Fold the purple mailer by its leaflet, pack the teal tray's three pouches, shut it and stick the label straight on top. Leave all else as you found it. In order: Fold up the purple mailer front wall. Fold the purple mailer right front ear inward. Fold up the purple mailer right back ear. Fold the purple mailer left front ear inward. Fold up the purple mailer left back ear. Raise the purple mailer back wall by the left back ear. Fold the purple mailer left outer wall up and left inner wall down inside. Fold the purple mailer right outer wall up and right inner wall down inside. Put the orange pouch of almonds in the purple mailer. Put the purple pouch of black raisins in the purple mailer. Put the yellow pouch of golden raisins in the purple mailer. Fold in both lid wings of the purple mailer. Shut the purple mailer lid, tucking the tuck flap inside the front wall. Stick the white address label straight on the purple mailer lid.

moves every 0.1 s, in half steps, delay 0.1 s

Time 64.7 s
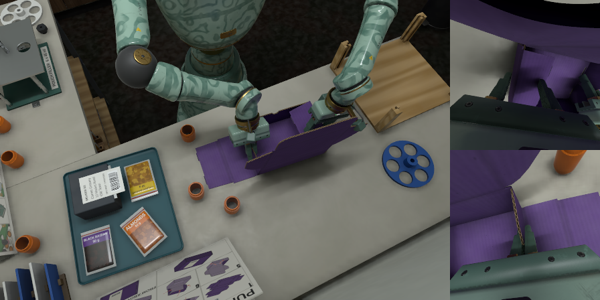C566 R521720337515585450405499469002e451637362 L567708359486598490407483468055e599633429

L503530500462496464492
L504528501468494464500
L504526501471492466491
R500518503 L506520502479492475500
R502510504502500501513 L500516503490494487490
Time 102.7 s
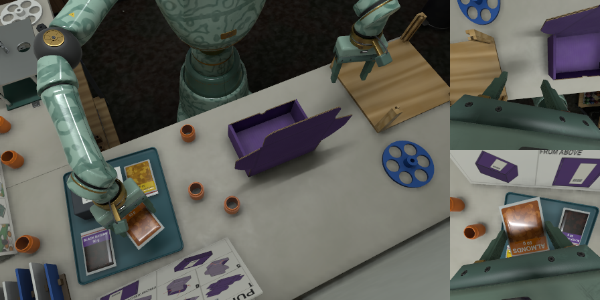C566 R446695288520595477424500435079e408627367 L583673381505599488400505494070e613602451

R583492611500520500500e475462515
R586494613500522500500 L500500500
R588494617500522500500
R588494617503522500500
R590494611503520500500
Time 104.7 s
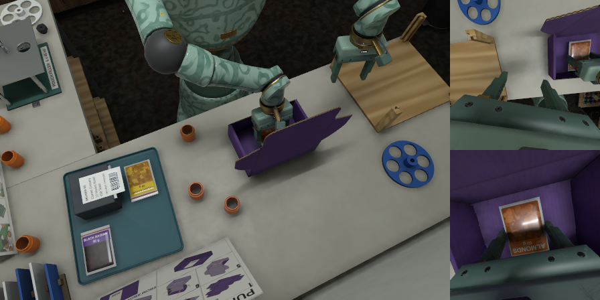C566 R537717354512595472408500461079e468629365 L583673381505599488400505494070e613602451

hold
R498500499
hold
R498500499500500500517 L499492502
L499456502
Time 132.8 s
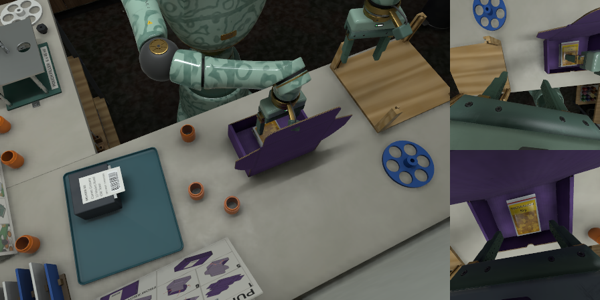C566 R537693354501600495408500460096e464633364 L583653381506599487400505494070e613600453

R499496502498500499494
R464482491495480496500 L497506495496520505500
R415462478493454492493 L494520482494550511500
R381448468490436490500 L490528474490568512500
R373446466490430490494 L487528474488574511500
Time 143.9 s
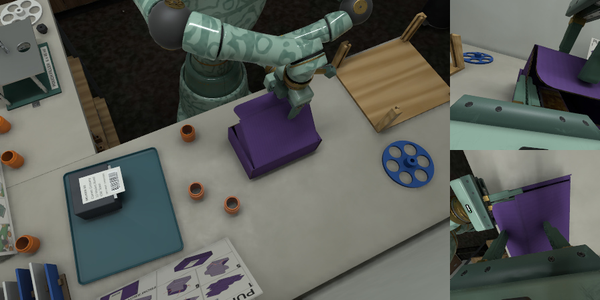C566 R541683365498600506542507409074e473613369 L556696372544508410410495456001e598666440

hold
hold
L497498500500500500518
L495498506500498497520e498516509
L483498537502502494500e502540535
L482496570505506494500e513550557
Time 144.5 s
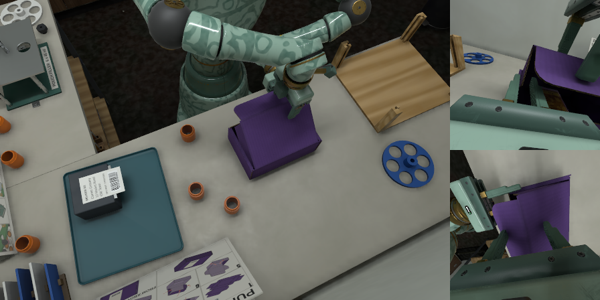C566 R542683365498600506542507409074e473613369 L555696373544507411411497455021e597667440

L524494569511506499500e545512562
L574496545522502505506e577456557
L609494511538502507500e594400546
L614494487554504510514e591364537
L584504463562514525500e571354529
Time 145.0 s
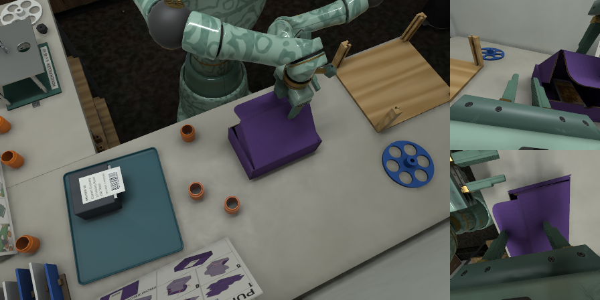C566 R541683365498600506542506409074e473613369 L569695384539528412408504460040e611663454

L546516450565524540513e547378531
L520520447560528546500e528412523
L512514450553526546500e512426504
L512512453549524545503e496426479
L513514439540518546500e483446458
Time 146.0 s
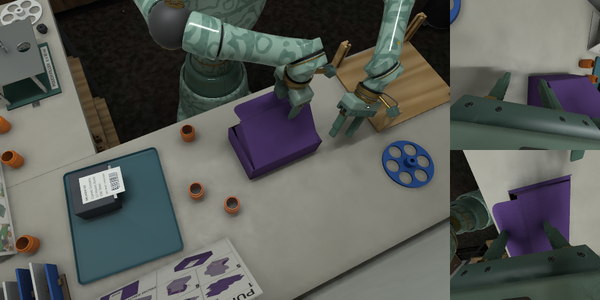C566 R542683365498600506542507409074e473613369 L584704350466583455414454479057e614637446

L423542440514502524500
L393546457510502516500
L402540490
L435526517
L469512519
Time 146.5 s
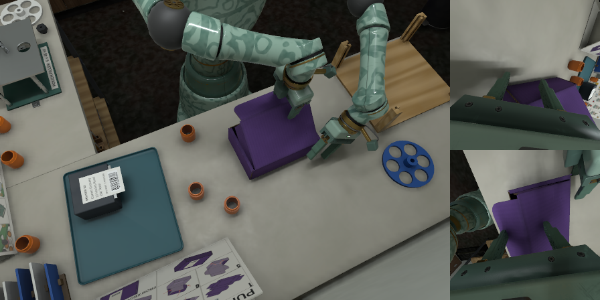C566 R541683365498600506542507409074e473613369 L565712339452580463422442475060e596648429

hold
hold
R503514490479500491495
R508524478460500483485
R509528474457500480500
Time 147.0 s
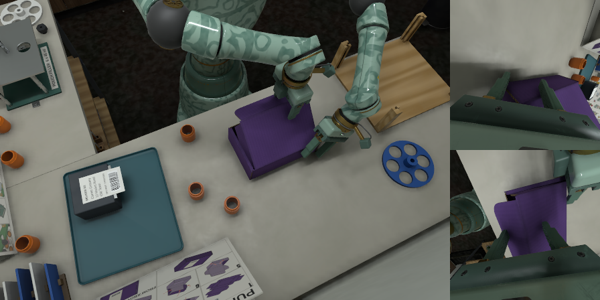C566 R542685364502600497542496409060e472612369 L563713340452580463422442475060e597649430

R508530478463500483494
R504528488473500489500
R500526500485500493500
R496524505490500497500e507498503
R495526509493500497505
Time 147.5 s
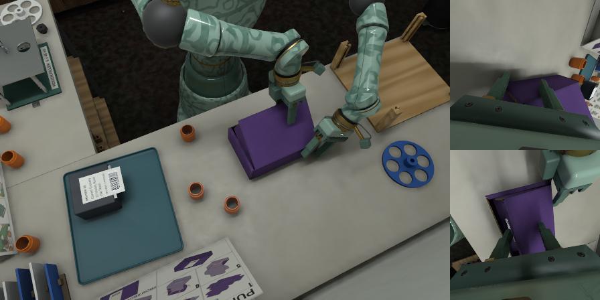C566 R543691361513595473540470413054e470611368 L563713340452580463422442475060e597649430

R494528511
R494528513502500501504
R493528515515500507500
R493526518528500513508
R490518522542500518500
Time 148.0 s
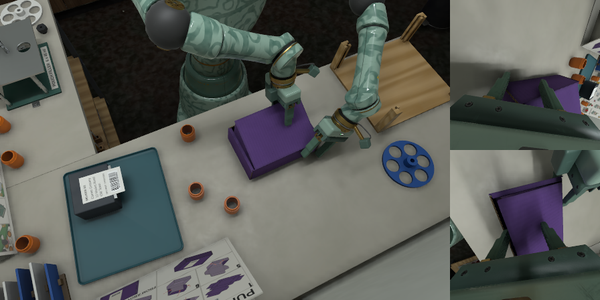C566 R542697364512596476540473413072e471613368 L563713340452580463422442475060e597649430

R487514528549500522505
R487518528546500519500
R491524524533500514500
R495518516519500508500
R498508509
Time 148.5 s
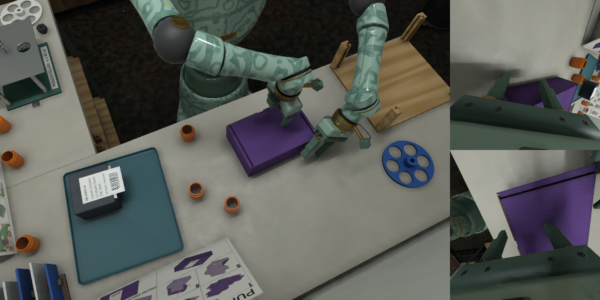C566 R539702369497600508541509409077e473622367 L563713340452580463422442475060e597649430

hold
L499500502
R498502506 L502498501
R498488506 L519490505500496500500e513486506
R490472502500502503493 L535478511500496497495
R447454486487520507500 L548462526499504492500
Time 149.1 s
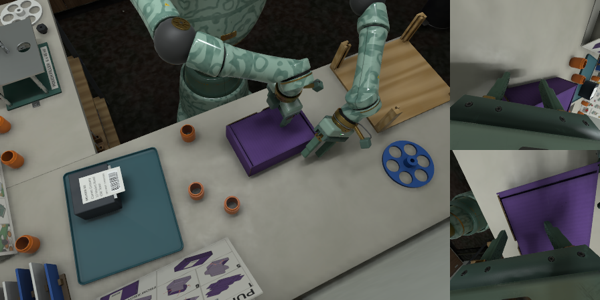C566 R539701369496599509541510410077e473623368 L564713341453580463423442475060e598648431

R399444469473538514488 L555450537498516483496
R371438462466548516500 L557444541498522477500
R368440460465550518497e435394514 L551446542497526475495
R366452456464552519500e439412518 L534454541497538475500
R364464449461554520500e431454506 L514460537495550475495
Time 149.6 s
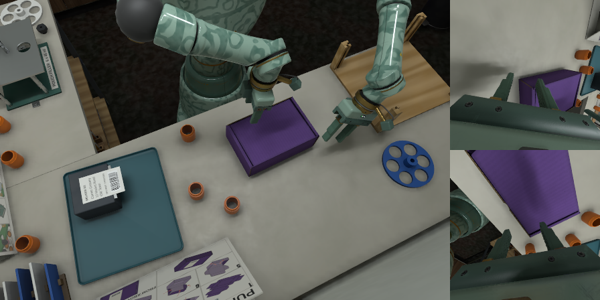C566 R516688362487599490511491401060e458602367 L578701349461586466412454487047e609638438

R360480441461554520500e422496491 L492468532492562475500
R360494435460556521500e423524484 L482472529490568477496
R362500435460556521500e429538483 L478474531490570477500
R364500436458556520500e429544486 L480474530490570477495
R368502434458554520500e432550489 L480472530492570475500
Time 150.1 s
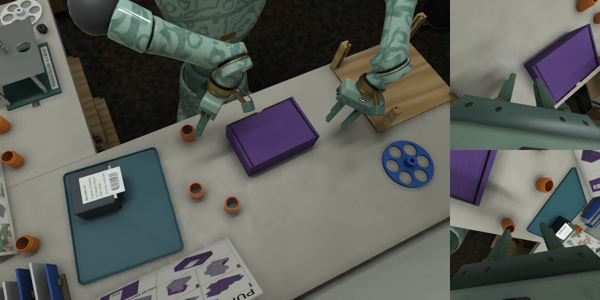C566 R480684346461587470468457416060e439601365 L577693358466592479411476539038e611633440

R372512432461552520497e439564489 L478476531492570475495e497494495
R383520428462550518500e449566493 L480474528490570477500e498480496
R389524428462550518500e465556495 L483476525492566478500
R390526432465548518500e474554497 L489484517496540486500
R397526437466544516500e484548497 L495494509499514494500
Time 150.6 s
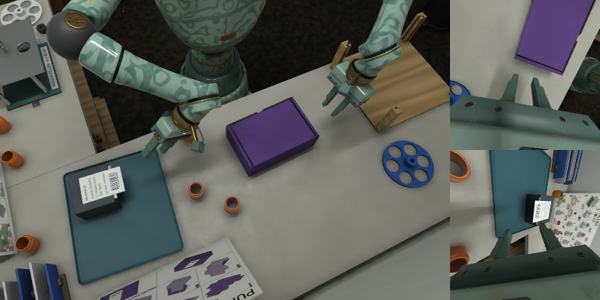C566 R446688326431566469446425462057e423618362 L572685366478597489453499589028e610627439

R433528459478528511500e491540498 L500500503500502500500
R475524483491510505500e500532497
R497514497
R499506502
L499498502
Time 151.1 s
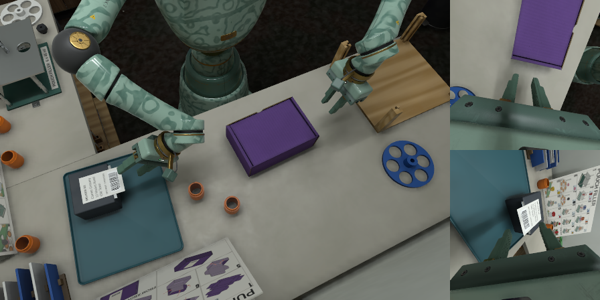C566 R435693319423558473446418481057e422625362 L572685366478597490456500590028e610627440

hold
hold
hold
R478508498
R458516492500502500500
R452522489
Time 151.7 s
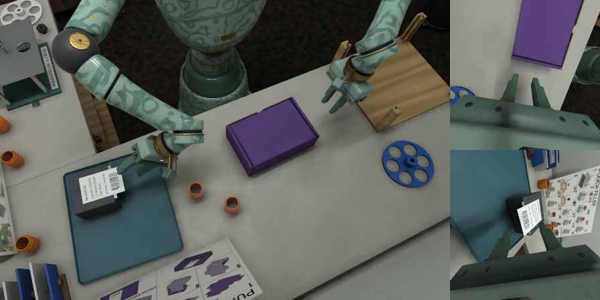C566 R433694319423558473446418481057e421625362 L572685366478597490456500590028e610627440

R462524490
R475518493
R484512497500500500493
R491504498
hold
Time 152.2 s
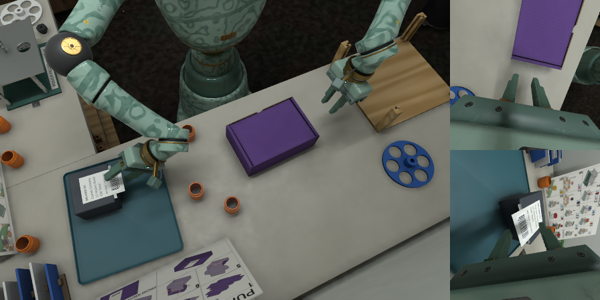C566 R424699316422557474446418481057e416629363 L572685366478597490456500590028e610627440

hold
R500498503500500500470
hold
hold
R500500500
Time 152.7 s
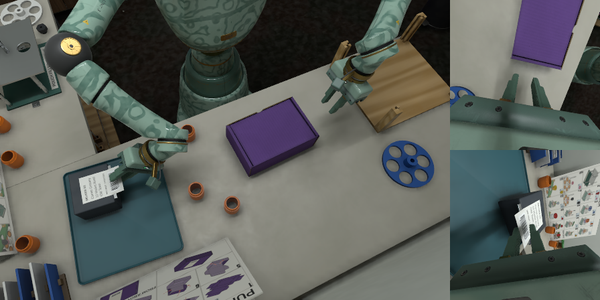C566 R424700316422557474446418481020e415629363 L572685366478597490456500590028e610627440

R500500500500500500480
hold
hold
hold
R502506501
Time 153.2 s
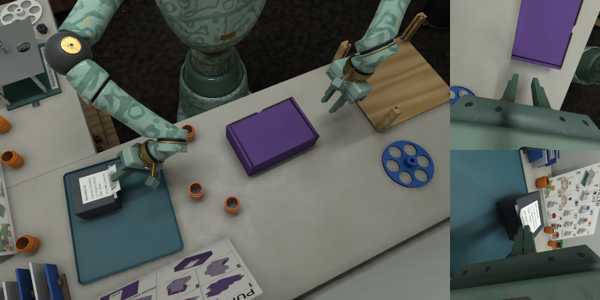C566 R423699316422556473447417482000e416629363 L571685367478597489456500590028e610627440

R497496500
R491482498
R482462493
R472448493
R469442490
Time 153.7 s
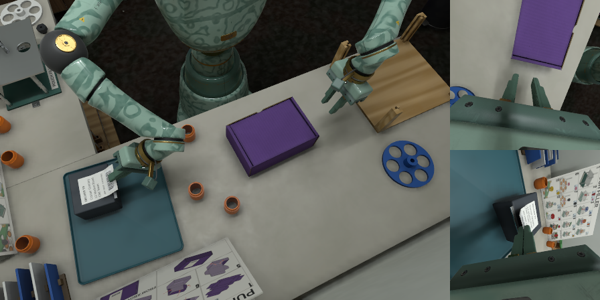C566 R422695315422557474446418481000e413627364 L572685366478597490456500590028e610627440

R469442490
R474440491
R478436492499500502500
R488428496
R496426499
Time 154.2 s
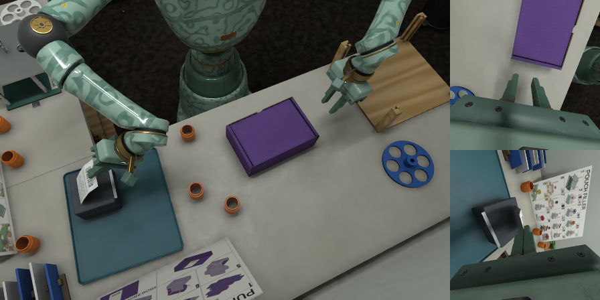C566 R414680313423558474446418481000e404621368 L572685366478597490456500590028e610627440

R499450502
hold
R500500500500500500500
hold
hold
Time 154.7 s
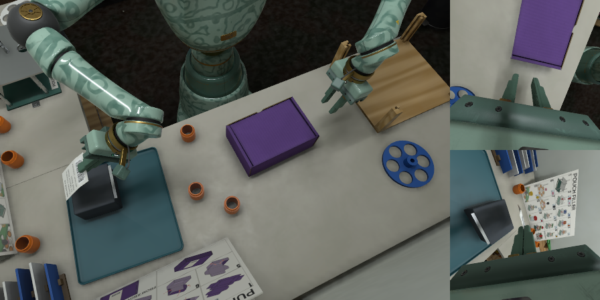C566 R414670313423558474446418481000e403616370 L571685366478597490456500590028e610627440

R547500518500480500500
R593502534499460502500
R615500542499452502500
R617502543500452500500
R615504542500452500500
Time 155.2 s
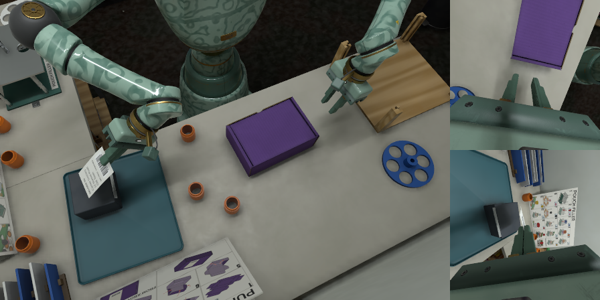C566 R429670318430557456452418470000e406615369 L572685366478597490456500590028e610627440

R615504542500450500500
R620504543500450500500
R621504544500450500500
R621504544500448500500e556508481
R621502544500448500500e554518482
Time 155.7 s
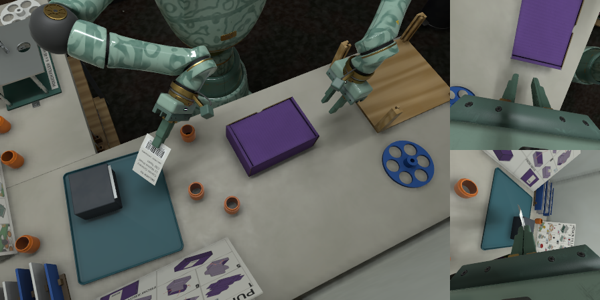C566 R460671329455556430470417453000e418612364 L572685366478597490456500590028e610627440

R621502544500448497500e558516485
R624504544500448497500e560520487
R626504545498446499500
R623506545498448499500
R611512541498452499500
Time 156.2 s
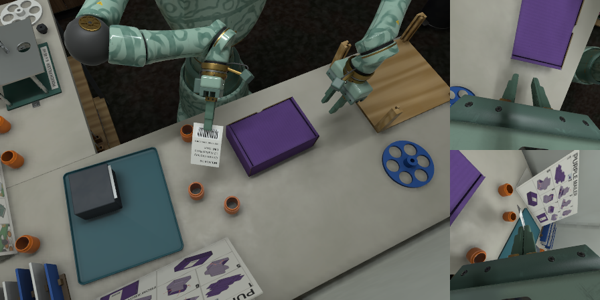C566 R492672341491555417494417445000e434617361 L572685366478597490456500590028e610627440

R599522537498456499500
R593526537498458499500
R592526536498460499500
R591526537497460497500
R585526535497462497500
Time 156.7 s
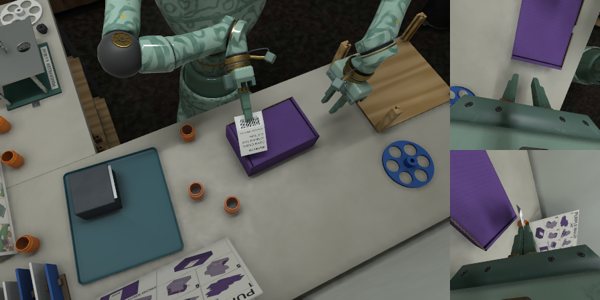C566 R518677351523554419515416448000e446626360 L571685366478597490456500590028e610627440

R554516523498476499500e522512502
R521506509e510496500
Re503496500
hold
R500502500
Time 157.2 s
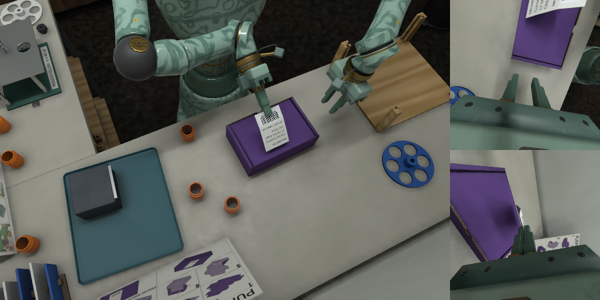C566 R530681356537553424523415453000e452629361 L571685366478597490456500590028e610627440

R497518503
R497536507
R494540511
R494534511
R493532515
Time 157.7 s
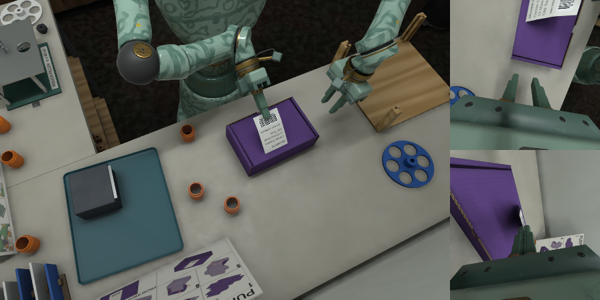C566 R529687357537553424523415453000e453633361 L572685366478597490456500590028e610627440

R492532517
R491534518
R492532517
R494528513
R495522509e503512503
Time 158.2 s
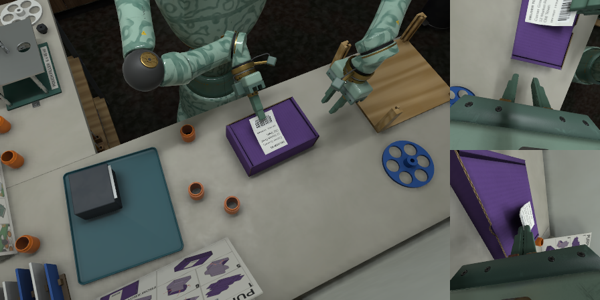C566 R527697361537553424524415453000e454641362 L572685366478597490456500590028e610627440

R498512506e504502501
hold
R499500502
hold
L491500498
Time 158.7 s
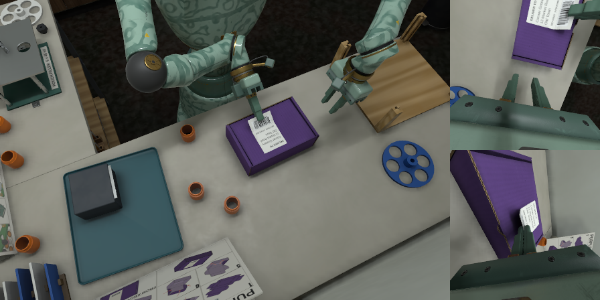C566 R526699362537553424523415453000e455642362 L572685366478597490456500590028e610627440

L452506479
L409514460
L385518448
L384518447
L385516448
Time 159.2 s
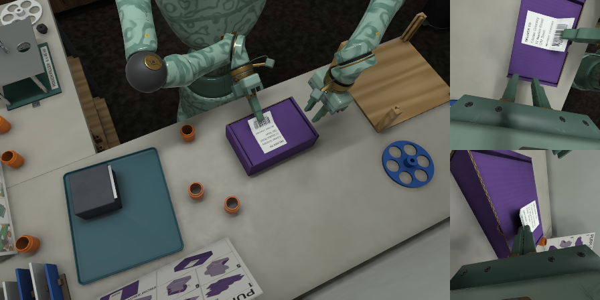C566 R526699362537553424524415453000e454642362 L556688359478597490456499590028e601629430

L388520451
L419546463
L455570479e450538480
L483564492
L496538499
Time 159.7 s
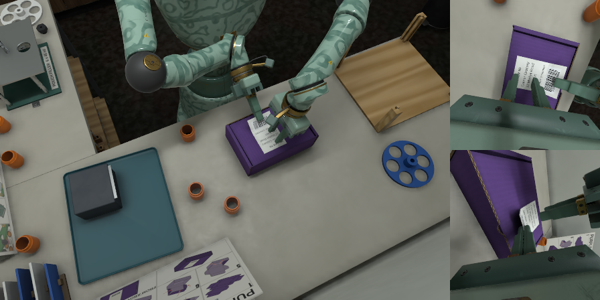C566 R526699362537553424524415453000e454642362 L533700348478597491456499590028e579637417

L500522500
L502520501498500499500
L502520501
R502498501501500498514
R500490503
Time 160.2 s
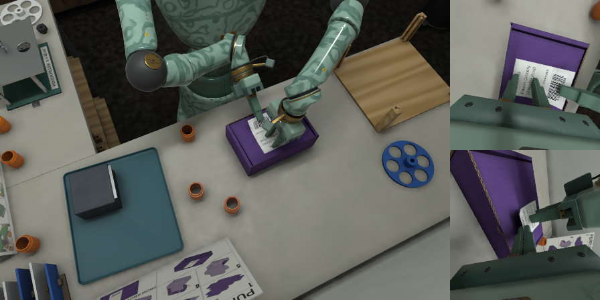C566 R526699362537553423524415453000e455642362 L533703348478597489455500590028e579638417

R497484507500500500505
R490480522
R479476532500500500504
R466460516503508500500
R450442488503520500506e471478492
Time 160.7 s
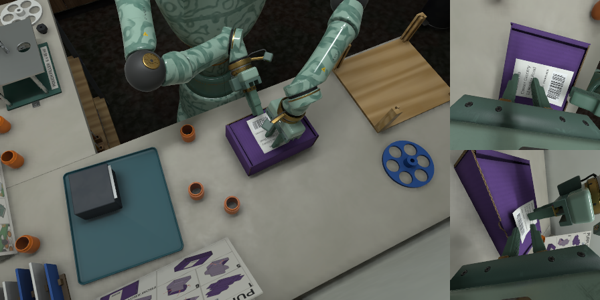C566 R524695366537553423523415453022e454642362 L532703348478597489455500590027e579638417

R433442433500536500500e452464489
R424454381499550502506e436460490 L502516501
R417462358502556501500e431464496 L502502501
R417464358502558501506e440466498 L499488504
R416462360500558500500e453468501 L489478527
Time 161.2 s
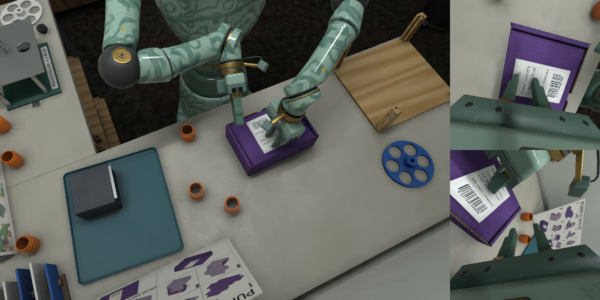C566 R507683346510554416506416446034e440634360 L532703348478597489455500590027e579638417

R421464372500552500500 L477478551
R449476420500534500500 L471492561
R478490470 L471506559
L484516539
L493520518
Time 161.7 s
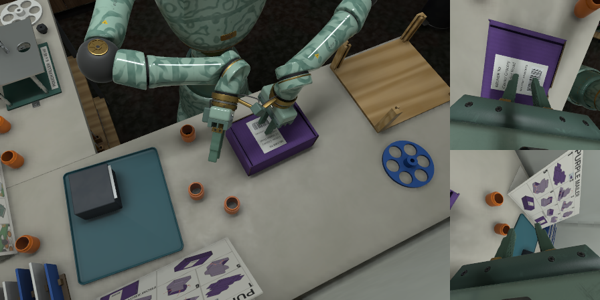C566 R492676321481555419487416447040e433629360 L527701359479597489455500589028e585634419

L499522504
L500518500
L500514500
R501500498
hold
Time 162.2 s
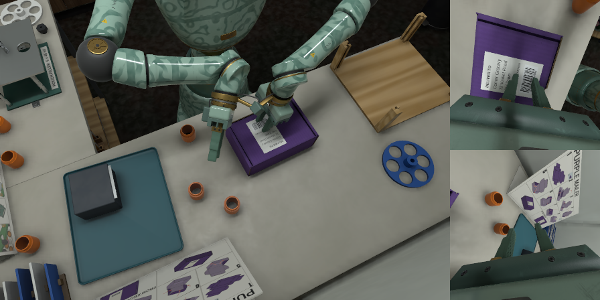C566 R492676321481554418487416447040e433629360 L526703361479597489455501589027e586636420

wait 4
R503502497
hold
hold
hold
L504468501502500501500
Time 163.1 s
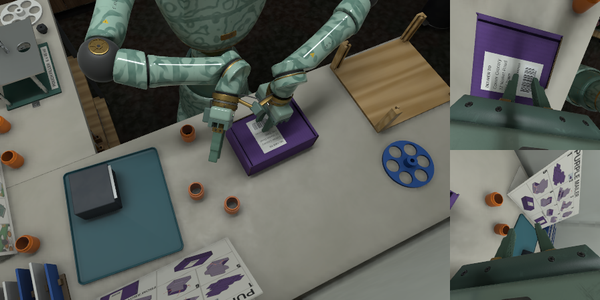C566 R492676321481554418487416447040e433629360 L526703361479597489455501589027e586636420

L515428507500498500503e519448508
L543418520497496497500
L574440539495492496500
L592458546494490495500
L594460546494490495505
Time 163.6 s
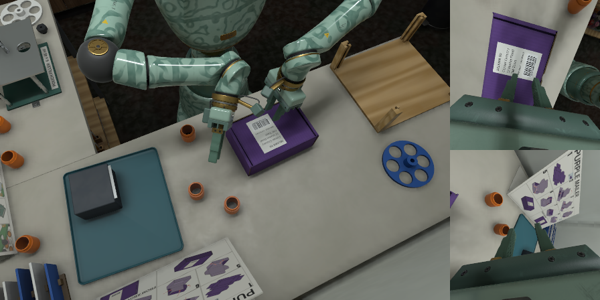C566 R492676321481554418487416447040e433629360 L535690365481597486453503588030e595626425

L593460544495492493500
L592460546493492492500
L593460547493490492500
L594460546495490493505
L594458546495490493500
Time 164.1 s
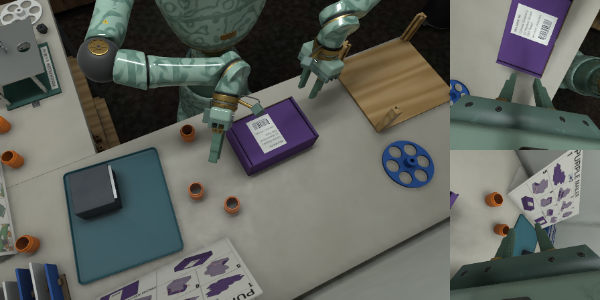C566 R492676321481554418487416447040e433629360 L559680377488597478446512583035e613619444

L588462543495492493500
L556476530
L521490512498498499500
hold
R498500499
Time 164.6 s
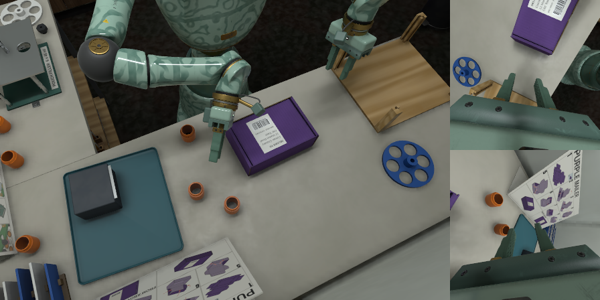C566 R493676321481554418487416447040e433629360 L576673386493596474442517579040e621617460

hold
hold
hold
hold
hold
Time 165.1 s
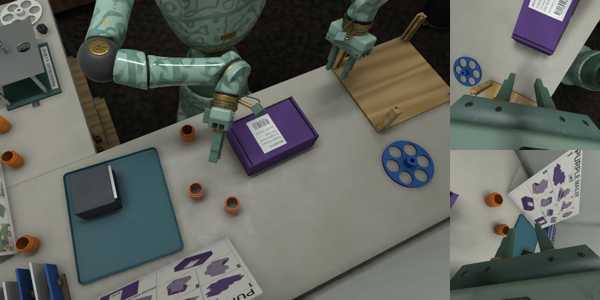C566 R493676321481554418487416447040e433629360 L576673386493596474441517579040e621616460

hold
hold
hold
hold
hold
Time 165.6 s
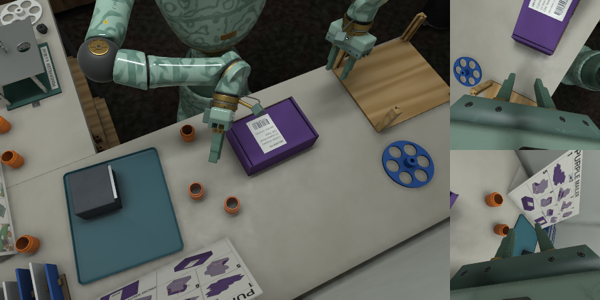C566 R493676321481554418487416447040e433629360 L576673386493596474441517579040e621616460

done
